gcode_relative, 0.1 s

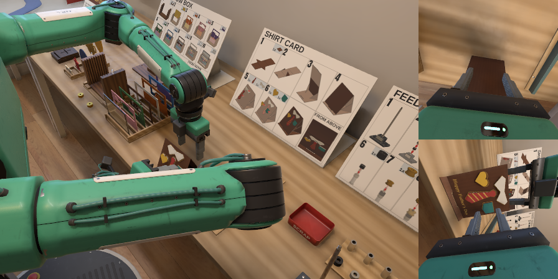R 429 -19 88, 88 27 -40, 38 12 92, 35. L 514 45 99, 0 1 -100, 27 -96 -1, 70. Base. Camera 266 -572 751, 33 65 -68, 90 -44 1

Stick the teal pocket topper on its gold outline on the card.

T1 G91 G1 X-11.5 Y-8.1 Z10.9
T2 G91 G1 X2.8 Y4.5 Z13.9
